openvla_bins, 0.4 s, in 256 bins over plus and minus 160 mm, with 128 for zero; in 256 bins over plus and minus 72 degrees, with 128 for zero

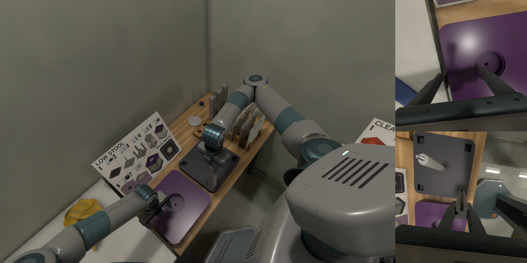R 71 174 876, 5 62 78, 77 48 -43, 30. L -174 394 877, 5 62 78, 64 -62 45, 109. Base. Camera 1018, -5 -62 -79

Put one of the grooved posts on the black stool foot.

128 135 137 128 128 128 1 128 128 128 128 128 128 217 128 128 128
